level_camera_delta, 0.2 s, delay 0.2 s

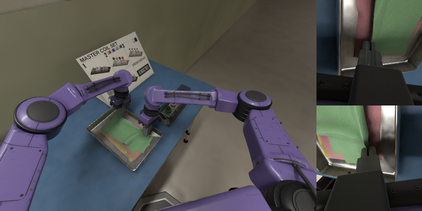R -59 568 304, -21 93 -29, 54 36 76, 2. L -207 569 409, -21 93 -30, -54 -36 -76, 2. Base. Head -12 50. Camera 604, 0 77 64, 100 0 0

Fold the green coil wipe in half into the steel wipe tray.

R507499509511492493498 L499499499510493494499 B500500500
